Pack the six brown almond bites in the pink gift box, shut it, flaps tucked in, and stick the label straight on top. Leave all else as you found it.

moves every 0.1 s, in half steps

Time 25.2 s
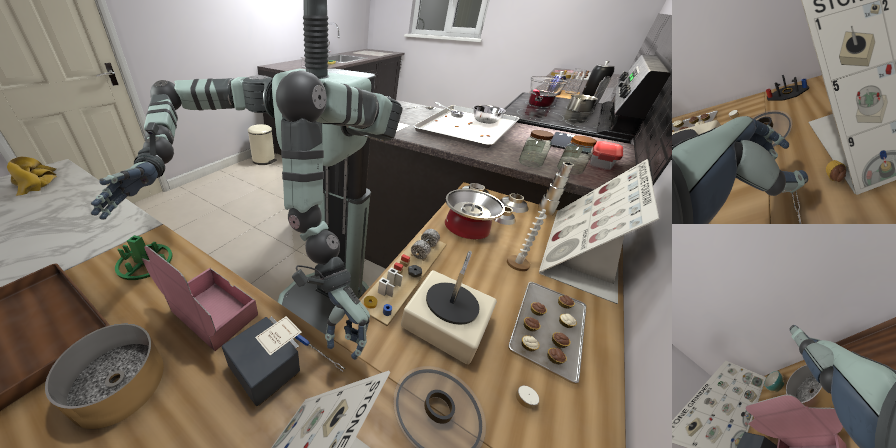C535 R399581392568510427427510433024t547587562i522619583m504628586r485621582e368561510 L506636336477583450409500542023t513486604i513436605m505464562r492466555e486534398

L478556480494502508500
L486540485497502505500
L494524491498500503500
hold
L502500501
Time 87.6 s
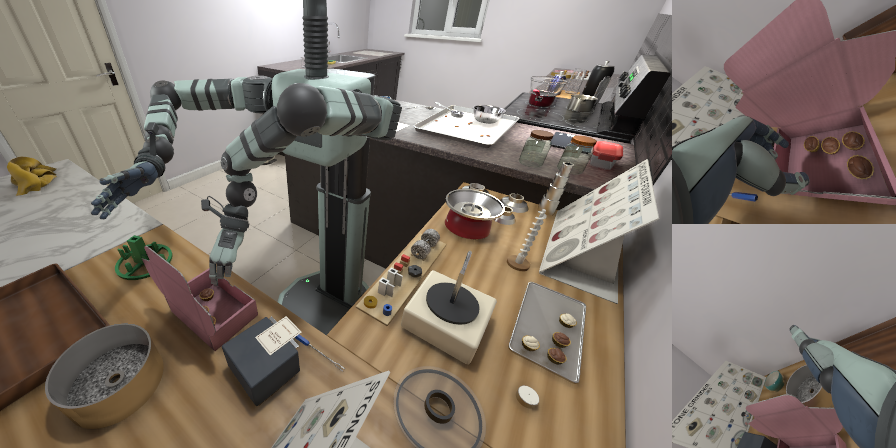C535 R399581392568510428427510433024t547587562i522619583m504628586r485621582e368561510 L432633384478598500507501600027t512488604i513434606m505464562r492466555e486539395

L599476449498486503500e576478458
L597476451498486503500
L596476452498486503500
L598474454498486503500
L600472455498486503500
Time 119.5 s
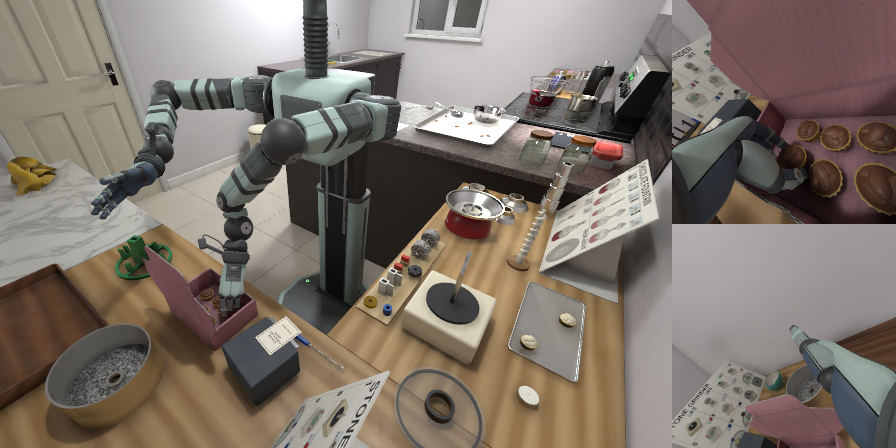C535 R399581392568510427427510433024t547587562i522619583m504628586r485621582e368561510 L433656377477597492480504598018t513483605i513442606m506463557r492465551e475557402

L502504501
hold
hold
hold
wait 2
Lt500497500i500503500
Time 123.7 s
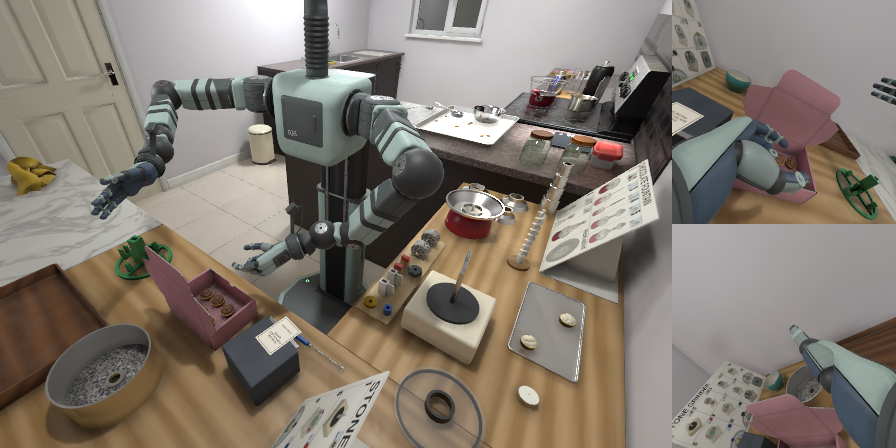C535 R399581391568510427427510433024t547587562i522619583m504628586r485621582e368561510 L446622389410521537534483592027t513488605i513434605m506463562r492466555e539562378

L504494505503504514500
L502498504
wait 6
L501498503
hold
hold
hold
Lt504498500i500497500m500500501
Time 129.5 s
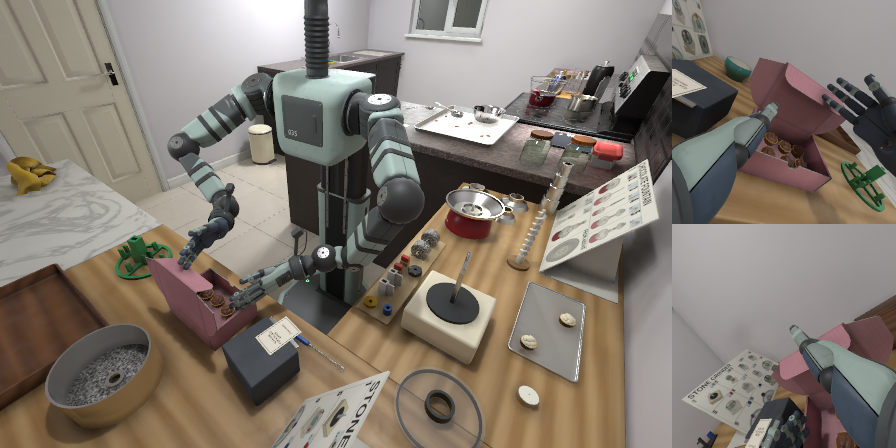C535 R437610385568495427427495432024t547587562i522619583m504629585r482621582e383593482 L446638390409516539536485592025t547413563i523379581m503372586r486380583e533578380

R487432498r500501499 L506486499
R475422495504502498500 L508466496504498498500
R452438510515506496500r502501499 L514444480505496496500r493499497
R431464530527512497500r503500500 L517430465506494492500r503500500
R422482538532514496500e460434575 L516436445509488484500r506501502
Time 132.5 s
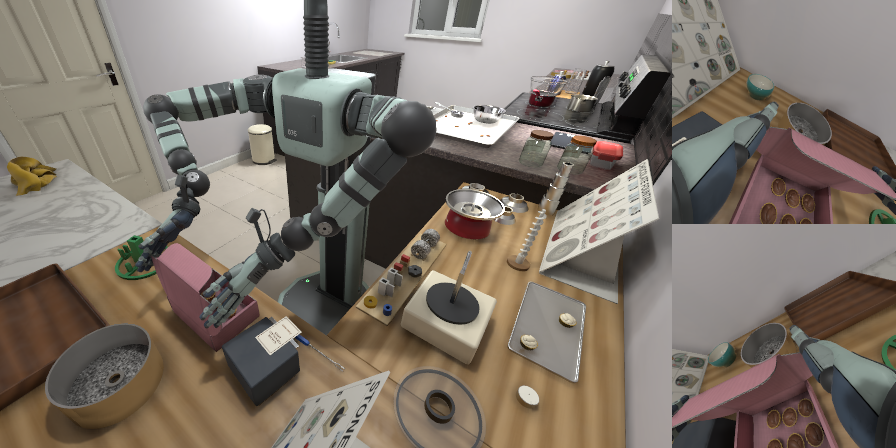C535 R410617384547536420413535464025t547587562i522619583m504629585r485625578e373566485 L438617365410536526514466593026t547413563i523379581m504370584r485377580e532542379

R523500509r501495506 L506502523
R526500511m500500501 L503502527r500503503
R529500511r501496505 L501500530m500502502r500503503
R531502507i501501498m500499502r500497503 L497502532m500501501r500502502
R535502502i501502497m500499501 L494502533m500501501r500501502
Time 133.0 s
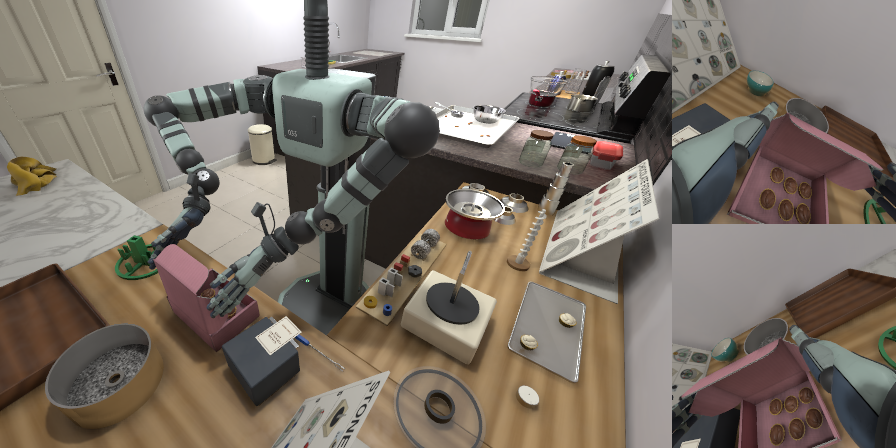C535 R415617386548536420413535464025t547587562i522620583m504630585r486622582e374567484 L439618370410536527514465593026t547413563i523379581m504371585r485380582e533543379

R534500500 L491502530m500502502
R521500498i500501498 L494500520
R506498502498500499500i500501499r500502498 L500500507502500501500i500501500m500501500
R489498512496504495500 L515500493505496503500m500499499
R475500522495510489500i500501498 L527500482508492506500
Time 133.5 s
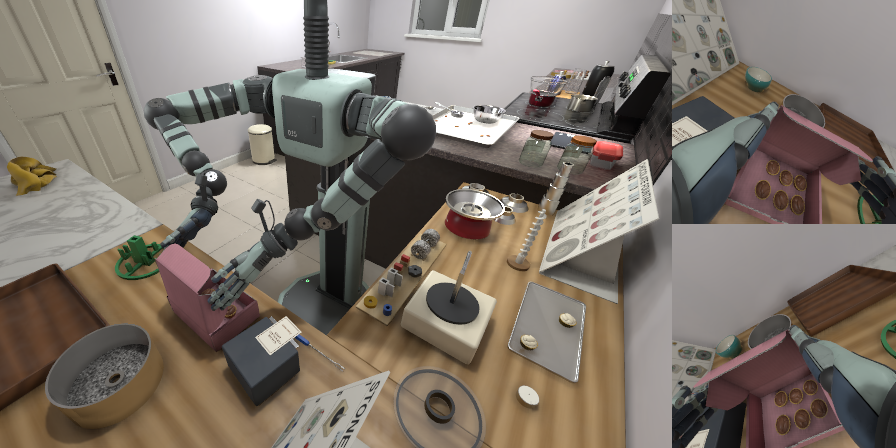C535 R419618386548534419414536465025t547587562i522620582m504629586r485621582e374568482 L439618374410534526513464592024t547413563i523380582m504372586r485380584e533543379

R467500526495512487500 L532500476512488508500i500498498r500499499
R464500521495514487500 L528498471512486511500
R463500504495516487500i500500499 L511498466512486511500r500499498
R465498483493516485500i500500499 L493498464513486509500i500498497
R467498470493514485500i500500499 L480498462513484509500
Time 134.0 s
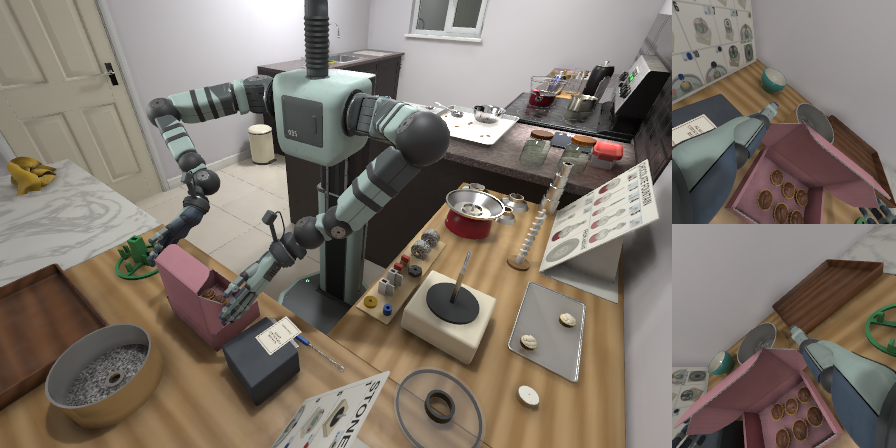C535 R411617389541525412415545473024t547587562i522618584m504629586r485622582e372569488 L443618366405524519506455589026t547413563i523379581m504371586r485379583e538546379

R468498466495514487500i500500499 L473496462512484508500
R468496466495514487500i501503496 L470494462512486508500i500499498
R471494465493514485500 L473494462512486511500i500499498
R471494465493516485500 L472494463512484511500
R471496465495516487500i500503496 L473496465512484508500i500499498
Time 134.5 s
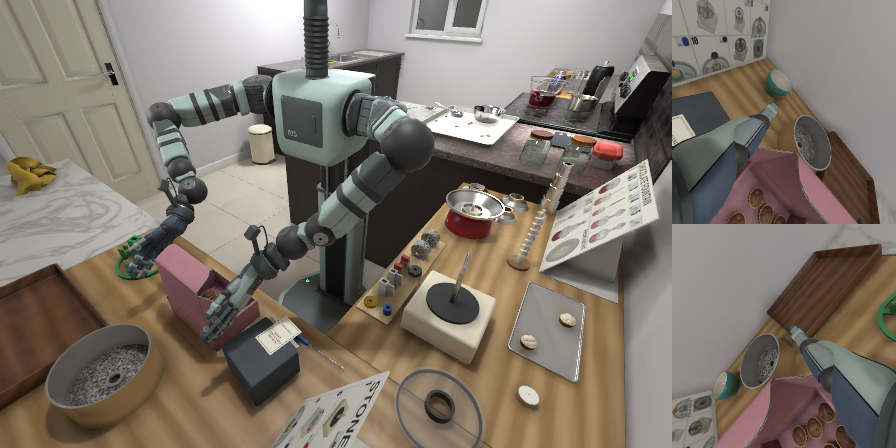C535 R401616379532515406419555481024t547587562i522618585m504629586r485622582e374571484 L436617355401514508499445584025t547413563i522380583m504371586r485379582e531549378

R474498470496512488500 L476496468510488507500i500498497
R482498477497510491500e509516487 L483496476508490506500
R488496489e507510490 L491498489
R496498499498502499500e502504497
hold
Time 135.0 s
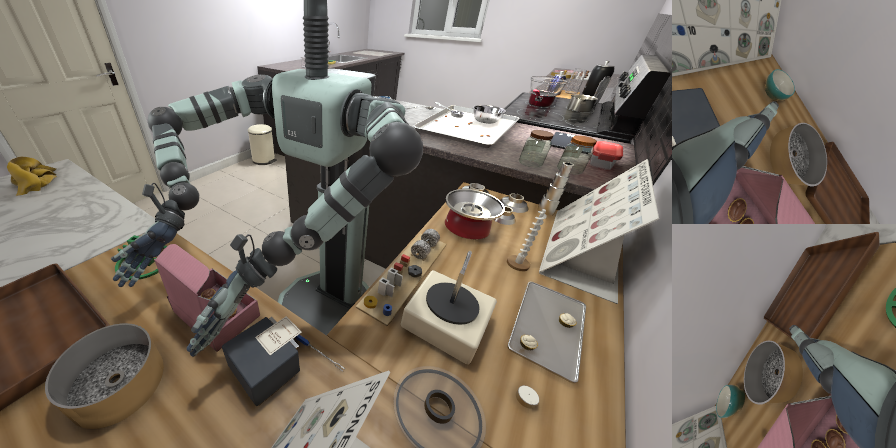C535 R396616372524509403422561487024t547587562i522618585m504629586r485622582e376573481 L430617348400510500494439579025t547413563i522381583m504371586r485379582e527550378

hold
R507496500498504496500 L499494504502496504500
R512494496497508493500 L497492508507492507500
R515494496496508492500 L495494511509492508500
R515492496494510491500 L495494511507490507500
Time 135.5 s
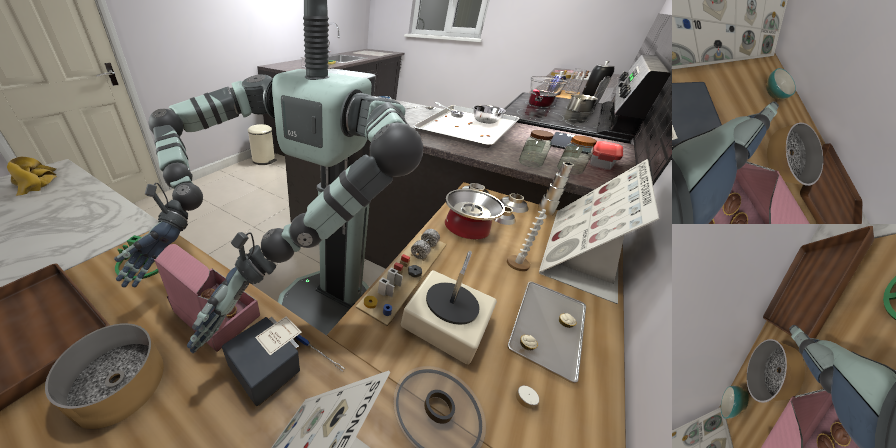C535 R397615371520506402424564489024t547587562i522618585m504629586r485622582e377575480 L430615349400506496493436576025t547413563i522381583m504371586r485379582e527551378

R515492496495510489500 L495492511507490507500
R515494496495510489500 L495492511507492507500
R513494495494510491500 L495494511508492506500
R513494495496508492500 L492494512508490506500
R513494495496508492500 L492492512507490507500
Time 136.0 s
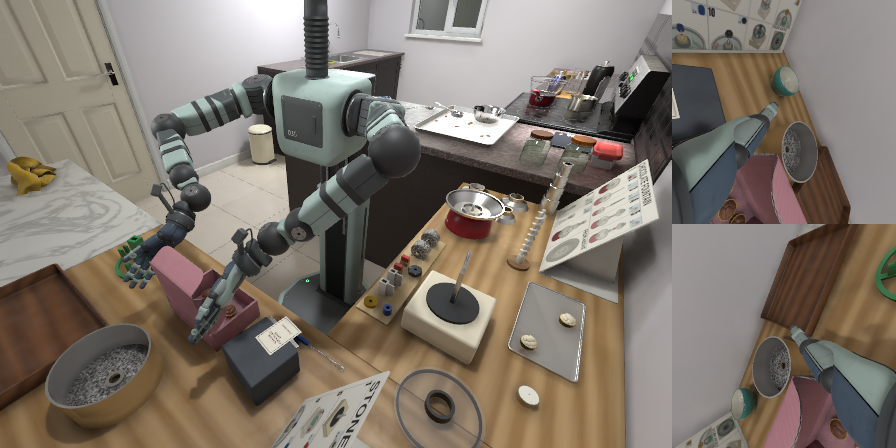C535 R401613370512501401429570492024t547587562i522618585m504629586r485622582e379577477 L428614351401500487491430571025t547413563i522381583m504371586r485379582e526551378

R512496496496508492500 L492494512505492506500
R511496498496508495500 L493496510505494506500
R512496496496506495500 L493496510504494505500i500499498
R511496495496506495500 L493496510504494505500
R509498497496506495500 L493498510504494505500i501498497
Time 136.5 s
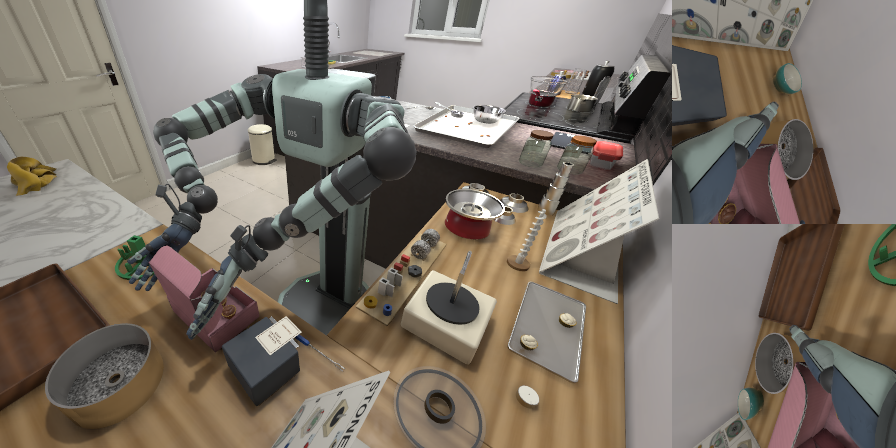C535 R403613368505497400433574494024t547587562i522618585m504629586r485622582e381579474 L426613353402496481490426567024t547413563i522381584m504371586r485379582e525553378

R511498498496506495500 L493498510505494503500
R508498498496506495500 L493496510505494503500
R506498499498504496500r499500500
Lr500501501
Lr499501501
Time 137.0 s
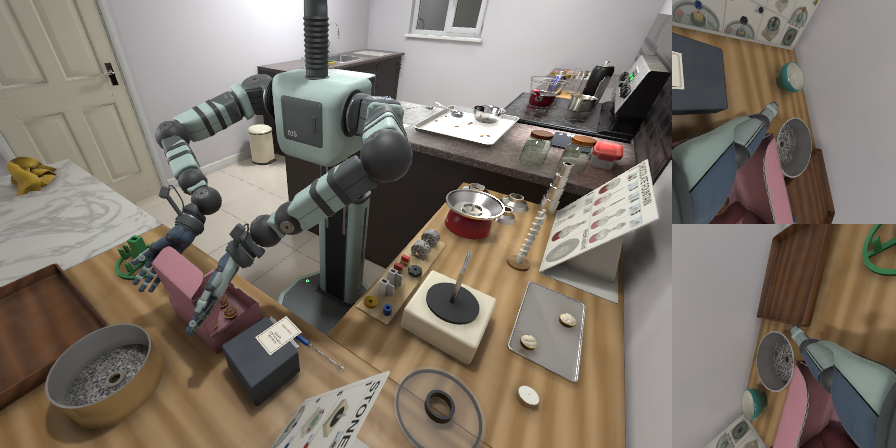C535 R405612367501495400435576495024t547587562i522618585m504629586r486622581e383581472 L425612354403494477489424564025t547413563i523381583m504371586r486378580e523553378

Li500498497
R503498502 L501498506r498501501
R511500505497500501500r498499501 L503500514499500502500r498502503
R519502511496500502500 L505502521498500503500
R521502515493500503500 L507504525495500507500r498503504
R520502516492500502500 L508504523494500508500r496502503
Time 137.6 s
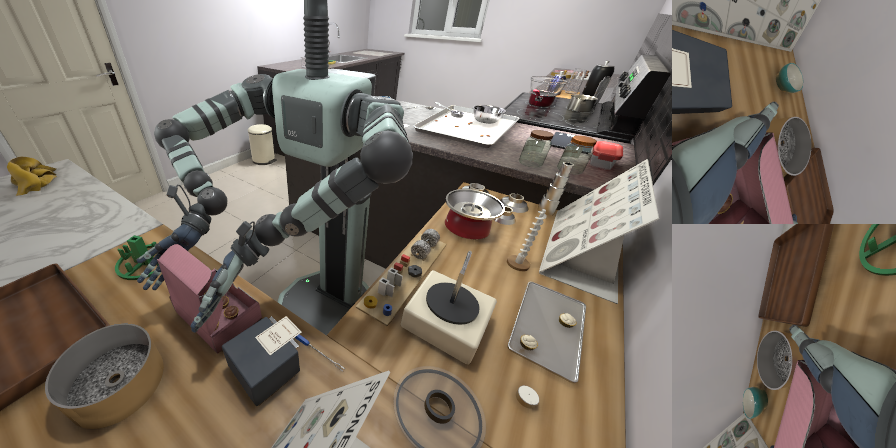C535 R407613370501492400433574493024t547587562i522618585m504629586r488623581e383580472 L427613357403491477491426567025t547413563i522381583m504371586r488377580e523554378

R520502516491500503500r496498502 L508504523496500509500
R517504517491500503500r495498502 L508504523496502509500
R516506516491498503500 L507506522496502509500r494504505
R516506516492498502500r494498502 L507506522496502509500
R517506514492498502500r493498502 L507506522496502509500
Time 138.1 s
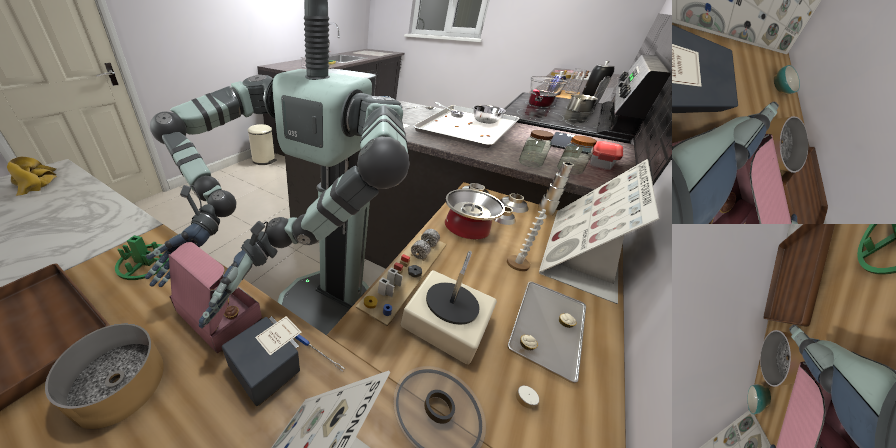C535 R410614374502485401430570488024t547587562i522618585m504629586r488622582e383573468 L430614361404485478495430571025t547413563i522381583m504371586r489376580e522557378

R516506516490498500500 L507506522496504509500r493505506
R516508516489496502500 L507508522496504509500r493506506
R517508514489496502500r492498501 L507508522498504510500r492506506
R517508514490496500500 L505508521498506510500
R515510513491494499500r492498502 L504510519498508510500r491503503
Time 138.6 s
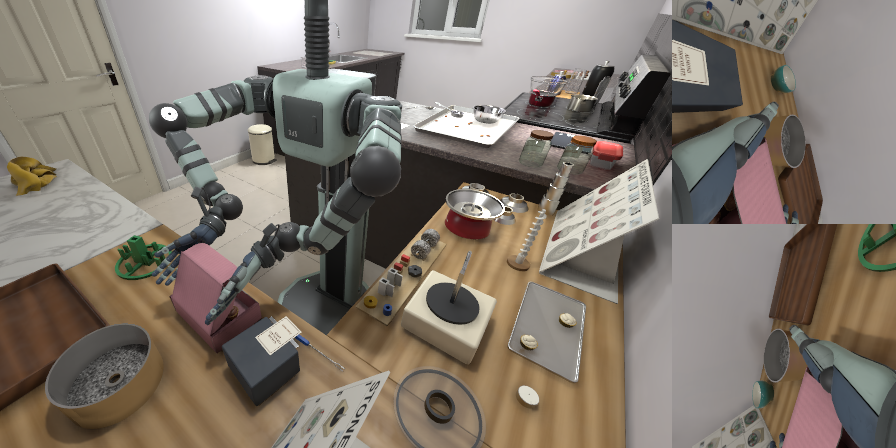C535 R413615377505479402427566481024t547587562i522618585m504629586r487621582e389566460 L433616364404479481500434575025t547413563i522381583m504371586r489379582e519561378

R514510512493494500500r492499501 L504510519499508509500r490503503
R514512512493492500500 L504510519499508509500
R514512512491492499500r492498502 L504512519499510509500r489504504
R512512511491492499500 L502512521499510509500
R512514511491492499500 L502514521499510509500r489505504
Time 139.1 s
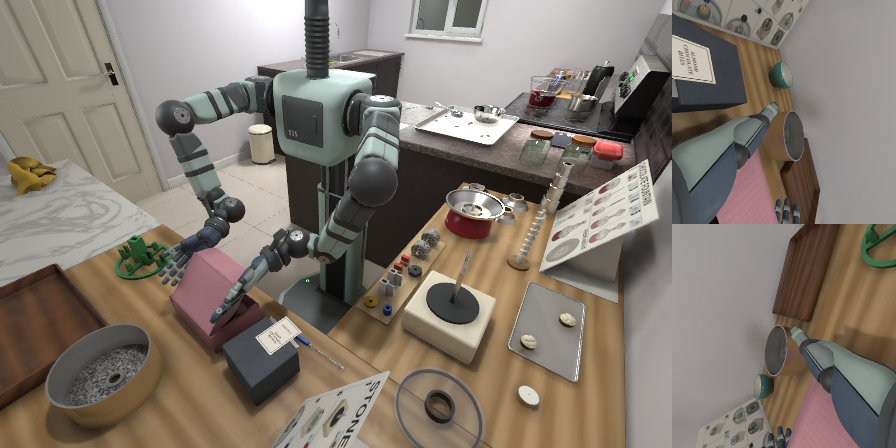C535 R415618381512475404427563474024t547587562i522618585m504629586r485623581e398561452 L436618367404474488507437577025t547413563i523381583m504371586r487376579e518567379

R514514512490492498500 L502516521500510510500r489505505
R515516510490492498500 L502516521500510510500r489506505
R514512507492492497500 L502514518500508510500r489507506e505538506
R511506505493494495500 L499508516502506508500i500499498r490507506
Li500498498r491508507
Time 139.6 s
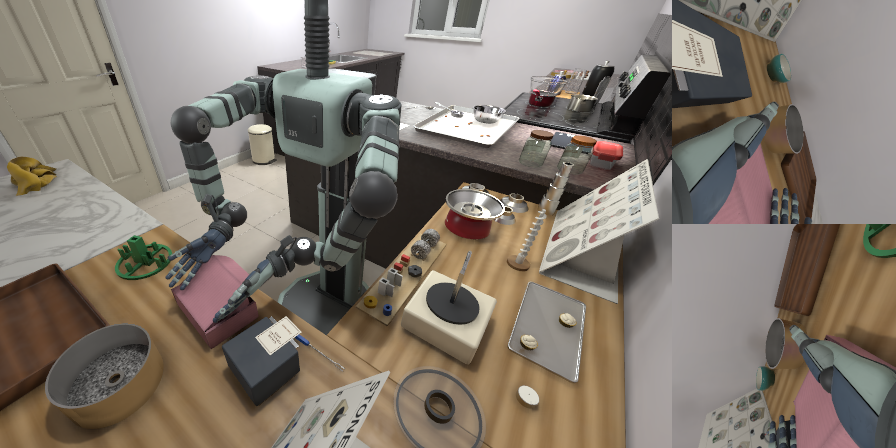C535 R418622383518470406428561467024t547587562i522618584m504629586r479620583e411563444 L438622371405469494515439578025t547413563i522381583m504371586r477382584e519574380

Rr503500500 Lr496505504
Rr506501499 Li500498497r498503502
Li500498497r500502501
Rr503501499 Lr503499500
Re484514509 Li500499498r504497498
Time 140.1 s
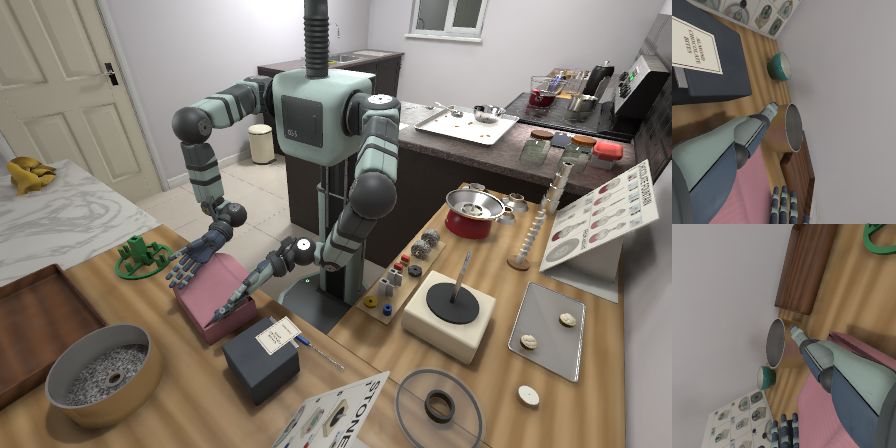C535 R418622383518469407429561466024t547587562i522618584m504629586r484621582e412563444 L438622371405468494516439578025t547413563i522380582m504371586r476385587e519575380

R501500503e473524515 Lr506496498
Re467528519 Lr506495496
Re464534524 Lr506496497
Re457538531
R501500506e456540535
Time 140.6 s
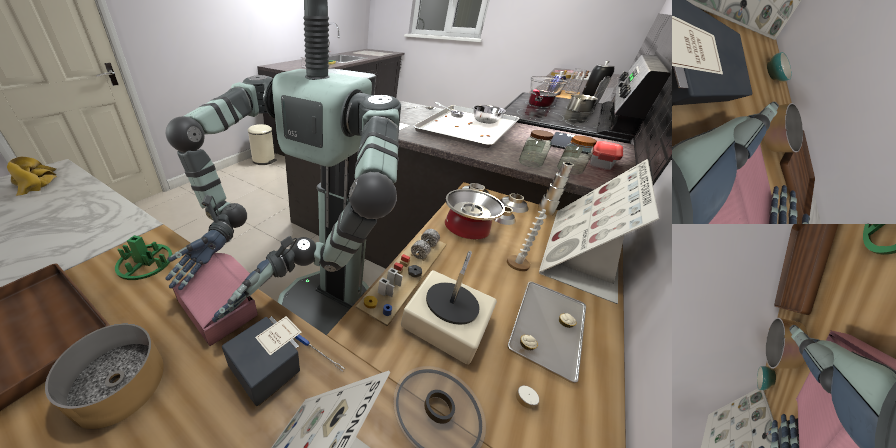C535 R418622383517469407429561466024t547587562i522618584m504629586r485622582e403570449 L438622371405468494516439578024t547413563i522381583m504371586r485378582e519575380

R500500507500502500500e457546541 L503498499500498500500
R494500513500510500500e455564554 L510498492500490500500e510510500
R490502518500514500500e458586568 L516496484500488500500e522512500
R494502520501514498500e466606588 L519496476500498500500e532498496
R487496522500514500500e480606596 L519484476500506500500
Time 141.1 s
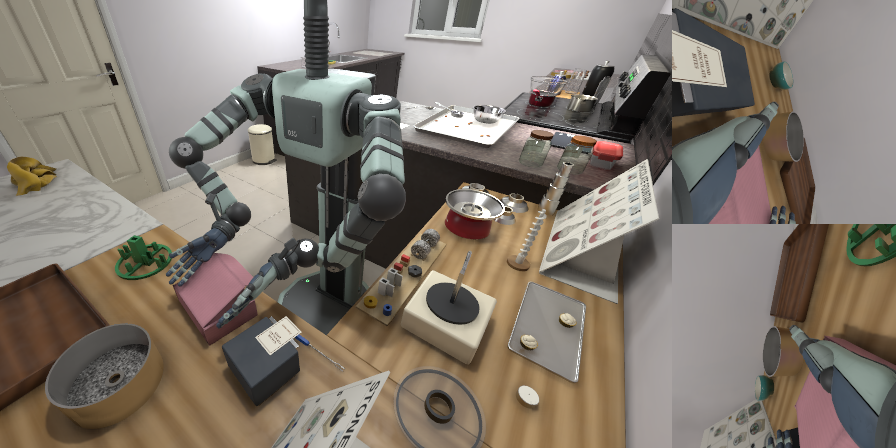C535 R416622385509469405427562473024t547587562i522618584m504629586r485622582e393590465 L440622367406468490512439578024t547413563i522381583m504371586r485378582e524575379

R482494526498514503500e498586577 L515456481
R487496525499514502500e512568557 L512432489497502498500
R493500524498512499500e522562549 L512418494491508492500
R493498524498512499500e527558548 L508420498487514486500
R493498524499514502500e532554544 L503446507483518483500
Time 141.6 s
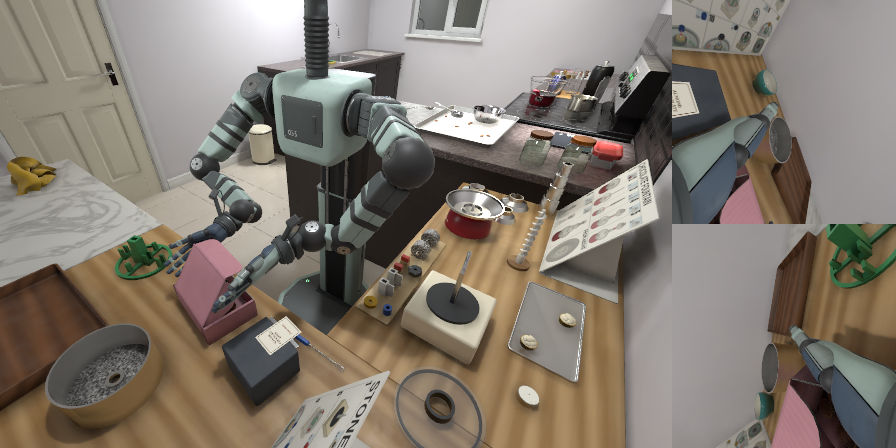C535 R412621392496469405423561483024t547587562i522618584m504629586r485622582e396610482 L443603364403474500515443581025t547413563i522381583m504371586r485378582e533557377

R491498523499514502500e536550540 L499472512480522479500
R491498523500514500500e538544536 L496482512479524478500
R483494527500512500500e529534539 L494484513479522478500
R472484537e503520551 L493484514479522478500
R457474548500500500500e478504567 L493484517479522478500
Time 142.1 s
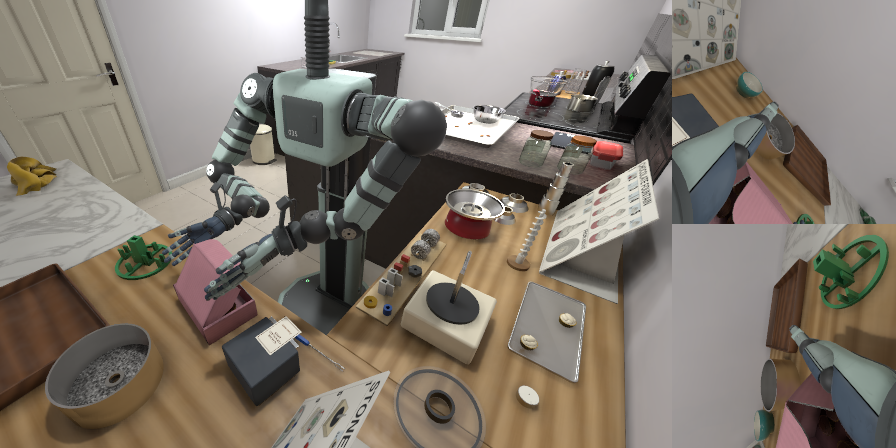C535 R406619400488469406421561490024t547587562i522618584m504629586r485622582e403620494 L442600368403496524523456587025t547413563i522381583m504371586r485378582e536542380

R443464561504496501500 L493482517480522479500
R439462563511490505500 L491482516480524479500
R450466548515482510500 L493484514479524478500
R462472534520478514500 L493484514479522478500
R470476526522478513500 L494484515479522478500
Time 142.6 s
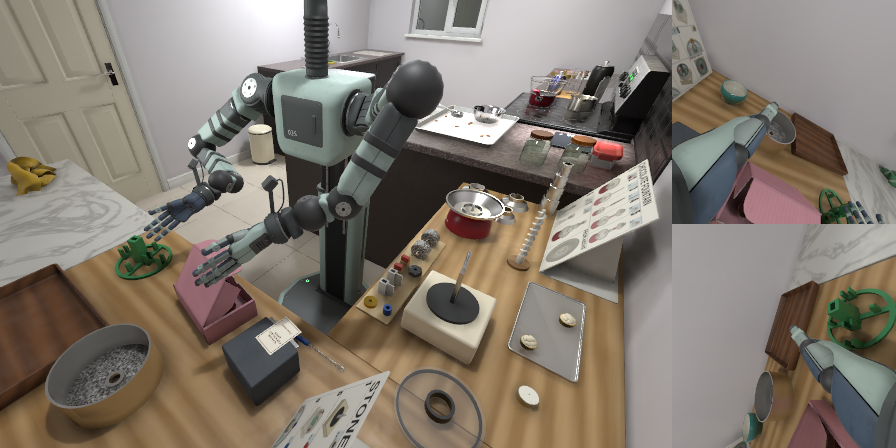C535 R394611411501480402418556488024t547587562i522618584m504629586r485622582e384605514 L441597372411519541533467588025t547413563i522381583m504371586r485378582e533528384

R475480522524476514500 L494484515479522478500
R478480521524476514500 L494484515480522479500
R478480521522476513500 L494482515479522481500
R478482521522476513500 L494482515478522480500
R477482518525476513500 L493484514479522478500
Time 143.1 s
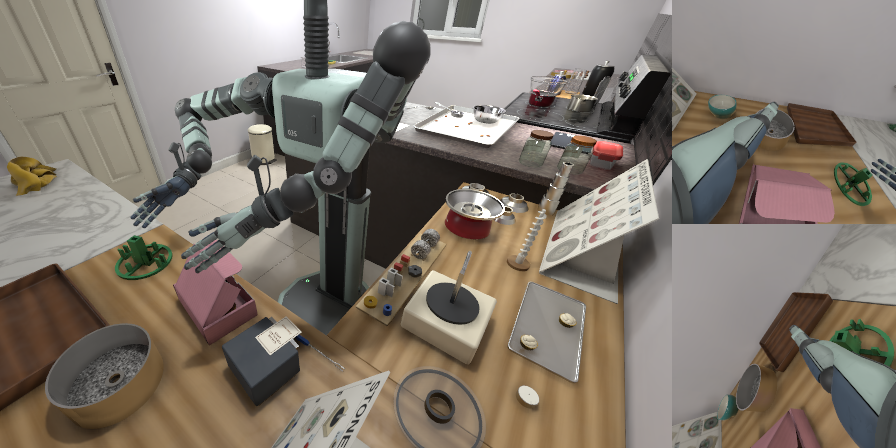C535 R387606417525505403415548480024t547587562i522618584m504629586r485622582e373579530 L439593377429547553548477585025t547413563i522380583m504371586r485378582e527516392

R477482518527478514500 L491484516480524479500
R479482520524478514500 L493482517480524479500
R479482520524476514500 L493484517479522478500
R479482520525476513500 L493484517479522478500
R480484518525478513500 L493484517480522479500
